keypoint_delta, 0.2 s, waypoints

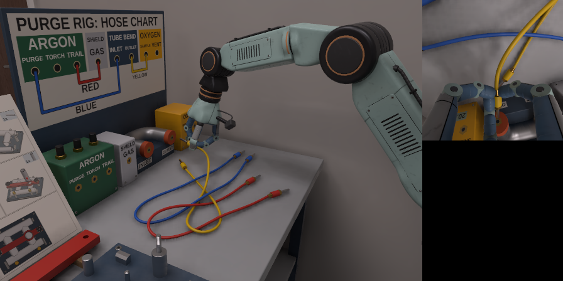R -37 364 877, -23 97 5, -93 -21 -32, 3, tips 0 -4 131, 10 12 133, -9 -1 131. Base. Camera 419, 1 36 93, 100 -2 0

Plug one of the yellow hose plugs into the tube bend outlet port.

R496500505504501501496499498t500514488i483484482m521494483 B500500500
